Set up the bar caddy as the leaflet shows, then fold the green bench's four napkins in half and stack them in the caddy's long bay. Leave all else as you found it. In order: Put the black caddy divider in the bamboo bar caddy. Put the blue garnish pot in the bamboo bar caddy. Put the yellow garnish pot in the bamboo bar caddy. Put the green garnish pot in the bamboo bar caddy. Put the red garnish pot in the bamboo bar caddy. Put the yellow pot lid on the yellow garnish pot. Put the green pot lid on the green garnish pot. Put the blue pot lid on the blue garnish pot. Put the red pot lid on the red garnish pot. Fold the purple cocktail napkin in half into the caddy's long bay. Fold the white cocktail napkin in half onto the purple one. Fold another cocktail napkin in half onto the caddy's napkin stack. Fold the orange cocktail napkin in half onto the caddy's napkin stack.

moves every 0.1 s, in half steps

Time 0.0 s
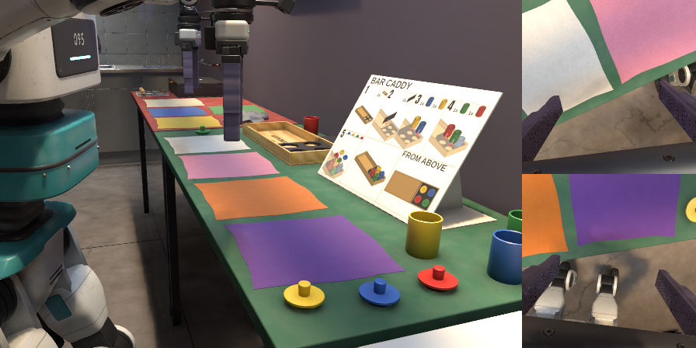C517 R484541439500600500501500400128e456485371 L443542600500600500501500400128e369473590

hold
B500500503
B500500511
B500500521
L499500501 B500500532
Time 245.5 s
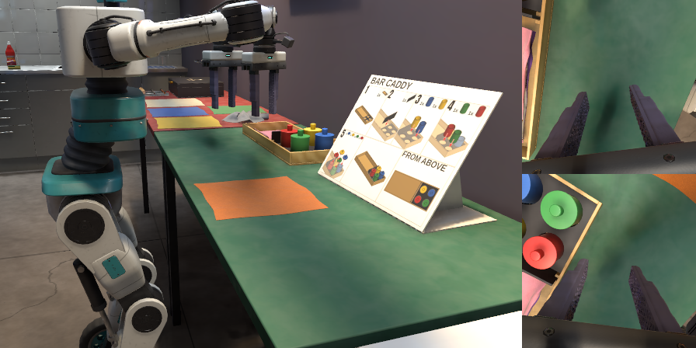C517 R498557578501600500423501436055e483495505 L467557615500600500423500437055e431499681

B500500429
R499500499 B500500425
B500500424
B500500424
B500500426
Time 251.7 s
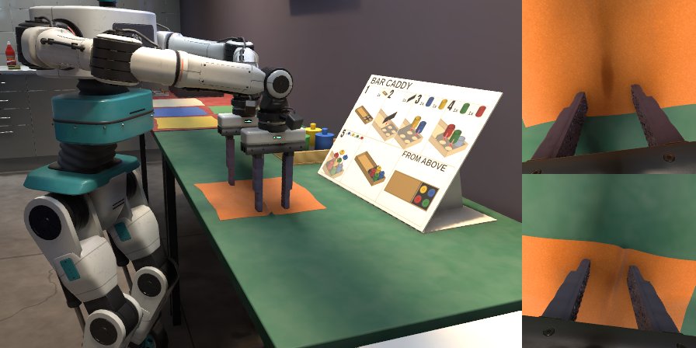C517 R502592482500600500405500469050e431513458 L486591526501600500405501469059e479516601

R499506499
hold
L500504500
R499506499500500500492 L500504500500500503492
hold
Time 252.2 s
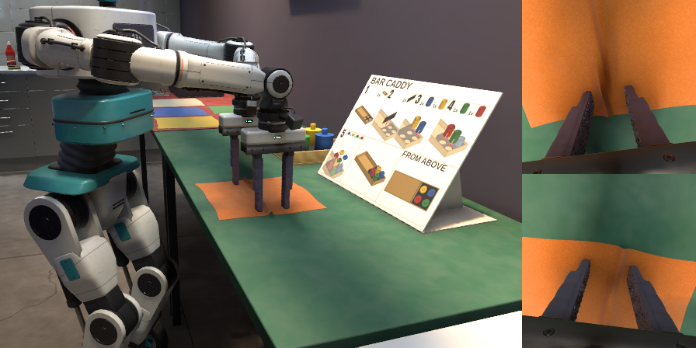C517 R502592482500600500405500469050e431513458 L486591526500600500405500469042e479516601

hold
L497504500500500500500
R500506500501500499494 L497504500500500500495
hold
hold
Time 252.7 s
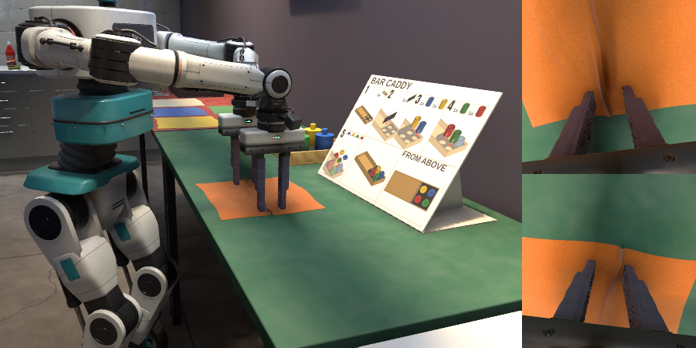C517 R501592481500600500405500469036e431513457 L486591526501600500405501469037e479516601

R500506500500500500494 L499504499500500503492
hold
hold
R503506500500500500493 L497504500500500500495
hold
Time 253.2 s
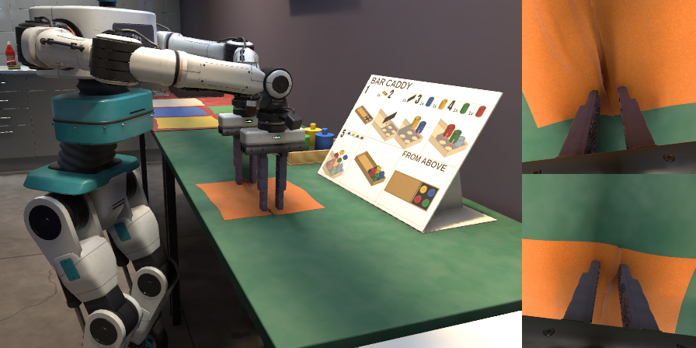C517 R501592481500600500405500469024e431513458 L486591526501600500405501469025e479516601

hold
R500506500501500499494 L499504499500500503493
hold
hold
R500506500500500500494 L499504499500500500494
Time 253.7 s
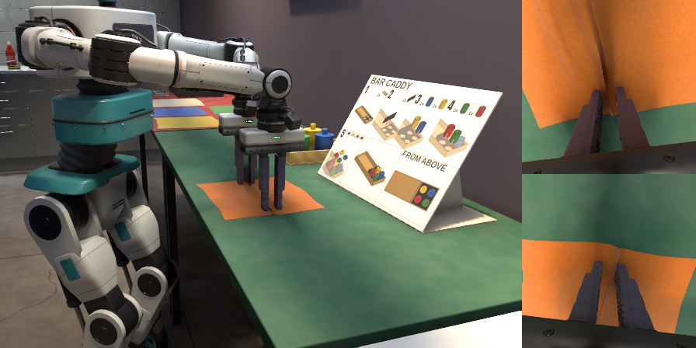C517 R501592481500600500405500469013e431513457 L486591526500600500405500469013e479516601

hold
L497504500
R503506500500500500493 L497504500500500503495
R503506500500500500493
R504506501500500500503 L499504499500500500503
